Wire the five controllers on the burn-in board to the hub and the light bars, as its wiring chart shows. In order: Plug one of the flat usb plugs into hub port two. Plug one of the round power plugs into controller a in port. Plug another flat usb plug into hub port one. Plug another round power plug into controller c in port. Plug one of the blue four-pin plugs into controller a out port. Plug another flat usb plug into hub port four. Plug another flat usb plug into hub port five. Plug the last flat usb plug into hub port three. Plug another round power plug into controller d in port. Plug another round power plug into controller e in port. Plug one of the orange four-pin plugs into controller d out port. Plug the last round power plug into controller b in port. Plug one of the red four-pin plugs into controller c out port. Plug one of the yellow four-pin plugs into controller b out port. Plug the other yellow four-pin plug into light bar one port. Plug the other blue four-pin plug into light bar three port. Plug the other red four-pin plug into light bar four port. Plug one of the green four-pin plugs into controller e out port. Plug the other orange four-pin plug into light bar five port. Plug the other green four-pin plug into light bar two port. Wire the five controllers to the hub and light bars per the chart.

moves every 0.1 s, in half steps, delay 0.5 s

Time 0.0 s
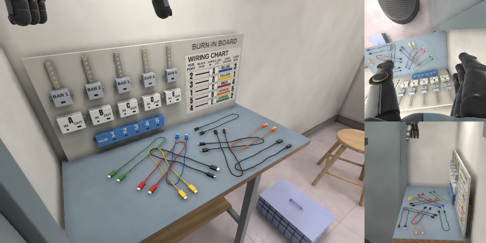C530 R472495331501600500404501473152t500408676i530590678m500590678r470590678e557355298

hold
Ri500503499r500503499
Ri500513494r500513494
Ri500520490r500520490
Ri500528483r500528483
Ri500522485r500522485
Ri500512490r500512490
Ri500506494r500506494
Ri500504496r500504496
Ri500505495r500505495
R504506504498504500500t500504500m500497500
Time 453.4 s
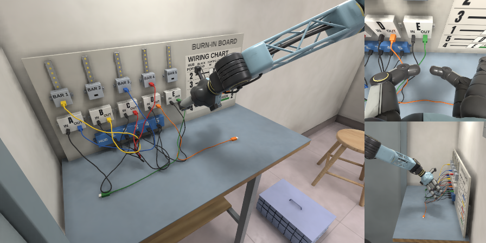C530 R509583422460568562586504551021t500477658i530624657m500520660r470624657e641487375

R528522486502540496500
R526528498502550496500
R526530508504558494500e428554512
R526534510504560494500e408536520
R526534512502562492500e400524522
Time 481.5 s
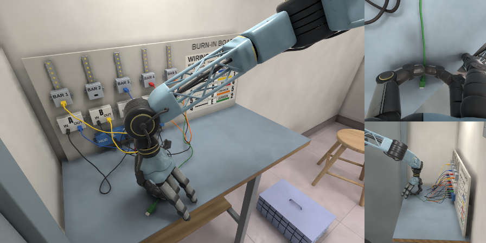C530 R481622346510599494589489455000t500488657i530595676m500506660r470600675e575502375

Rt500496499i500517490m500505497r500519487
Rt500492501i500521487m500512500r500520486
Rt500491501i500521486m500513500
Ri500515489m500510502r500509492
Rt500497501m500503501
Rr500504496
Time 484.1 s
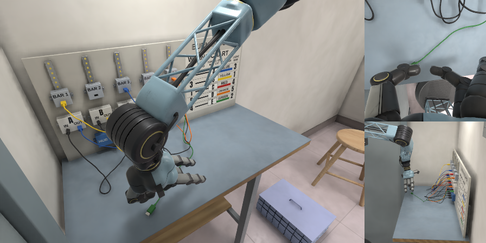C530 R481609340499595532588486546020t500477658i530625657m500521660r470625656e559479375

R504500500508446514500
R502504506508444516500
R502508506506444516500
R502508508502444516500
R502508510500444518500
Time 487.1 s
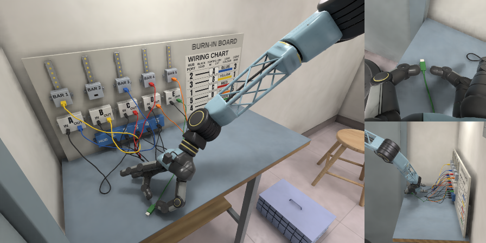C530 R476618337442563447425485565020t500477658i530625657m500521660r470625657e602498379

R502500500
hold
Rt500499501
R500502500
hold
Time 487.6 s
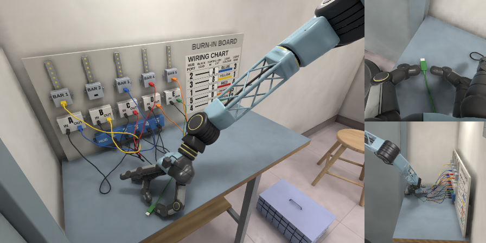C530 R475622337442563447425486565020t500478657i530625657m500521660r470625656e601501379

hold
Rt500503500m500496500
Rt500505500m500495500
Rm500495500
R500502500t500504500m500495500
Rt500503500m500495500
Rt500503500m500495500
Rt500502498i500499501m500495497r500499501
Ri500497503r500497503
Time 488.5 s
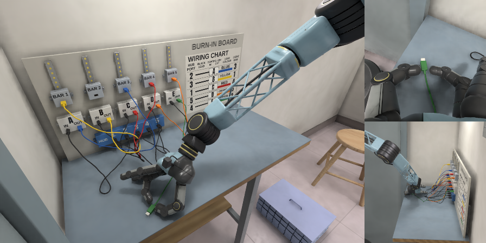C530 R476622337443563447425486565016t500479658i530625657m500518660r470625656e601500379

R498500500t500503498i500495504m500494497r500496503
R500496502i500496503
R502488502t500504498r500498502
R502480504i500496503m500494497r500495504
R502470506500506500500t500505498i500494505m500493497r500493506
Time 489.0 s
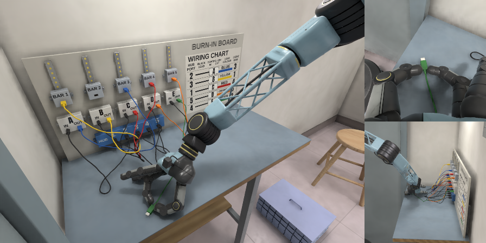C530 R476622337442563447425486565009t500482658i530625657m500514661r470625657e601500379

R502462508500514500500i500494505m500492496r500495504
R504450506498524500500t500506497i500493505r500495503
R504438508498538502500t500507497m500490495r500497502
R502430508500550502500t500507496i500495503r500496503
R502424508500556502500i500495503m500489494r500494504
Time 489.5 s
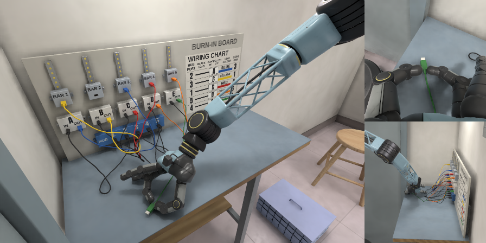C530 R476619337442563448425485565008t500482658i530619661m500513660r470621661e602499379

R496424508500558500500t500508496m500488494r500496503
R492424514500560500500i500499501m500487493r500498501
R482426520500560502500t500509495r500499500
R474428528500562502500i500502499m500486492r500500499
R466430532500562502500m500485491
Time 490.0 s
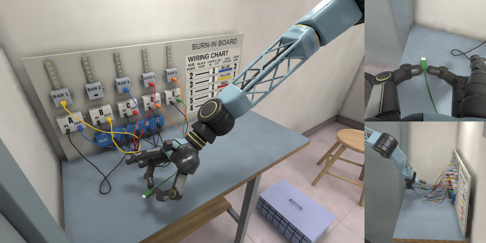C530 R476607340432562462442486580008t500482658i530611668m500513660r470613666e610486381

R458432536500562500500t500510494m500484491
R456432538502562500500m500484490
R456430536502562500500
R454432538502562500500t500511493m500482489r500500501
R452432540502562500500
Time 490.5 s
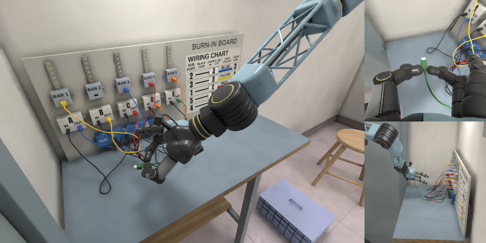C530 R473585346422562507498486599008t500483658i530608669m500513661r470608669e609473383

R450438542502560500500t500513492i500499500m500480488r500499501e398512486
R446444548500554500500e404514482
R438456560498544500500t500514492i500498501m500479487r500498501e418512482
R430468572498536502500e428508482
R428480580498528502500t500515491i500498502m500478486r500498501e436506482
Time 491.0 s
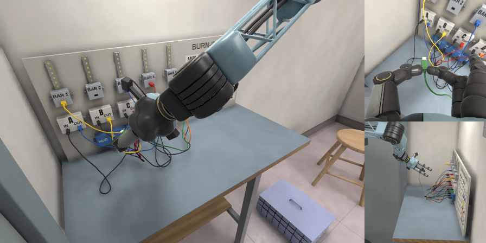C530 R462567357438563547551487585007t500483658i530609669m500513660r470609668e590471383

R428488582498522502500i500497502m500477485r500497502e442508482
R432494576496518502500t500515490e452510484
R442506566496512504500t500516490m500476484r500498501e456514484
R456516554498508504500i500499501m500475483r500498501e466520486
R470524542
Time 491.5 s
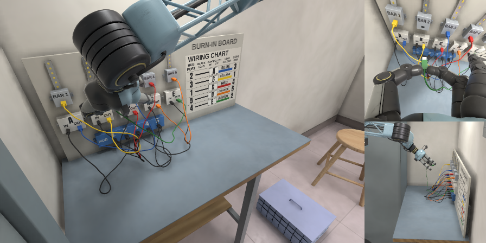C530 R448554373464564568583488554007t500483659i530607670m500513661r470608670e568473379

R480526532t500517488i500498501m500474482r500499501
R486520522i500499500r500498501
R492512512t500518488m500473481
R496506506i500498501m500472481r500497501
R498502502500500500500t500516490i500494503m500475484r500495502
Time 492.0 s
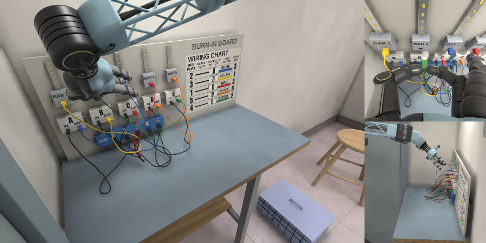C530 R432554391475565571591491541007t500483659i530604672m500513661r470604672e556476375

Rt500513492i500492504m500479488r500492504
Rt500512493m500481489
Ri500496502
Rr500498501
hold
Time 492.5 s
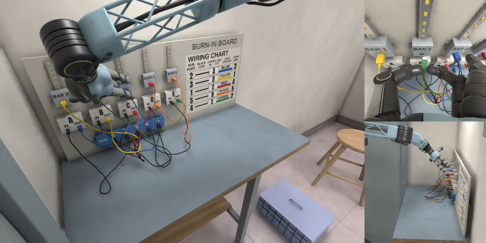C530 R429558397474565571591491541007t500483659i530603672m500513661r470602673e554478374

R498500500500498502500
R496500502496496504500
R496502504492494506500
R496502506492492508500
R496502506494492508500
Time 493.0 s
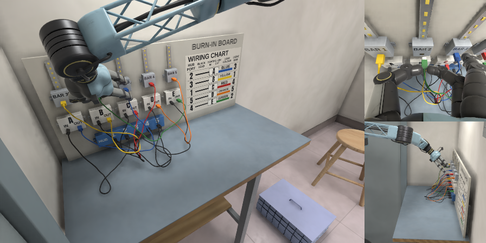C530 R428558397474565571591491541007t500483659i530595676m500513661r470595676e553478373

R496500508
R494500506
R494500508
R496500508500500498500
R496498508502504496500
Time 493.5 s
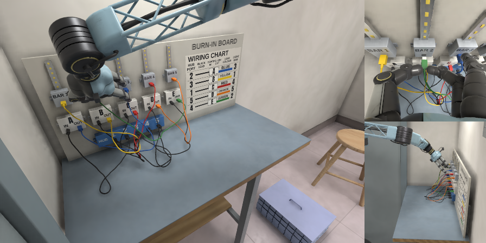C530 R427559397468567567589497545007t500483659i530594677m500513661r470595676e557479375

R496498506504506496500t500515491m500478486
Rt500517490m500475483
Rt500519488m500472480
Rt500521486m500469477
Rt500523485m500466474
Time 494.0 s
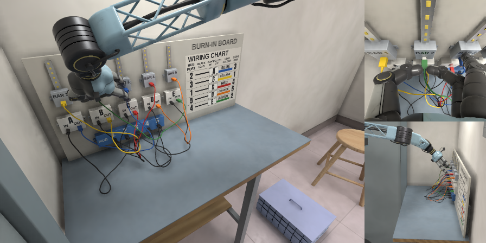C530 R426559399468568566589498546007t500483659i530594677m500513661r470595676e557479375

Rt500524483m500465472
R500500508
R500500514
R500500518
R498500520502502498500
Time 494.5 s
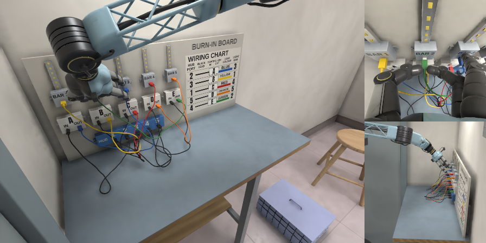C530 R426559399470567568590496544007t500483659i530594677m500513661r470595676e555479374

R496500522502504496500
R496500522504504494500
R498500518504506492500
R500500516506504492500e482504492
R500500516506504494500
hold
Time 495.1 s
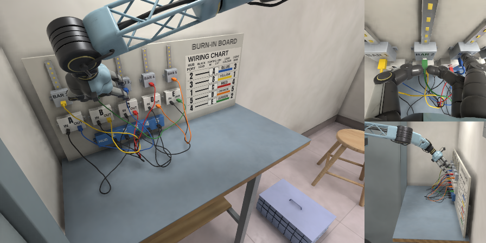C530 R425559399470567568590495544007t500483659i530594677m500513661r470595676e554479374

hold
R500500508
R500500502t500523485r500501499
R500500500t500517489i500508496m500472479r500509496
Rt500505495i500517491m500489491r500517491
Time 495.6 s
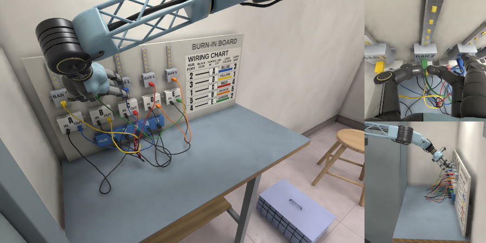C530 R425559400477567571591490539007t500484658i530595676m500514662r470594677e550479372

R502498502500500498500t500497499i500528482m500502497r500527483
Rt500496500m500505498r500524484
Rt500495500i500512491m500505498r500520484
Rt500497500i500505495m500504500r500510491
Rm500501500r500503497
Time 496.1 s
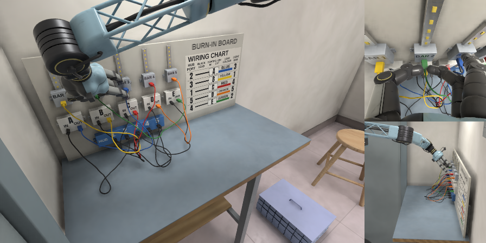C530 R425559400478566571592489539007t500484658i530596676m500514662r470595676e549479372

Rt500499500m500501500r500500501
R504498496t500495500m500504500
R506496490t500492501m500508501
R510490484t500489501m500511501
R516484478t500491501
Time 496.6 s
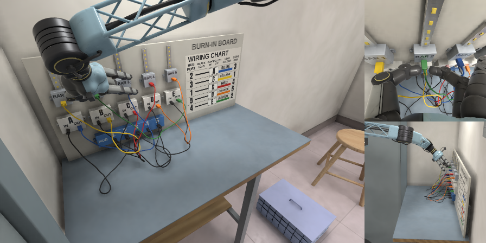C530 R425558401478566571591489539015t500480658i530622659m500518659r470625656e549479371

R524476470t500494500
R534468468
R548464468500498502500
R566464470498496502500e566478526
R586468472498494504500e588482530
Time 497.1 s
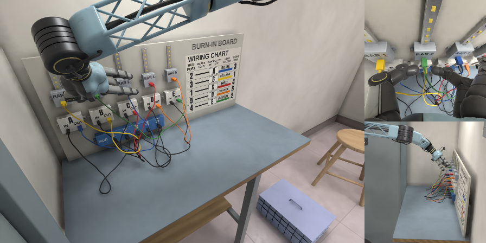C530 R426558398478566571591488539029t500473658i530624657m500525660r470624658e550478372

R598474476498494504500e602484530
R600480480498494504500
R594484482496494504500
R576488486498494504500
R556490490498496502500e562496508
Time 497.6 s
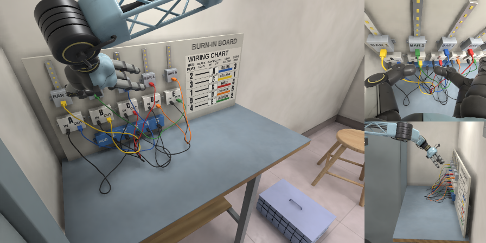C530 R437550390476566571591490541040t500467658i530624657m500530661r470624658e560472376

R530496494e534500504
R512500498
R504500500
hold
hold
